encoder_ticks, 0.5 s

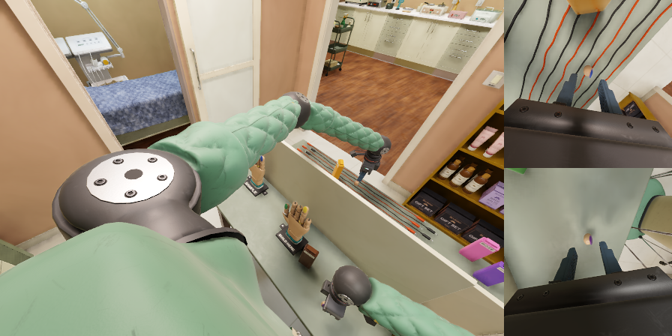R joints 58 27 -108 125 -133 83 -5, 395 24 893, 0 0 -100, -94 -35 0, 40. L joints 77 26 -110 54 95 -62 139, 973 275 891, 0 0 -100, 94 35 0, 38. Torso joints 915. Base. Head 53 46. Camera 116 66 1675, 41 55 -72, 80 -60 -1
2710,2358,825,3472,540,2989,1989,40,2920,2349,802,2663,3126,1341,3632,38,915,0,0,2048,2651,2572

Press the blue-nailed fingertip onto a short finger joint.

2711,2358,825,3471,541,2989,1988,40,2886,2329,816,2614,3121,1354,3556,38,915,0,0,2048,2650,2571
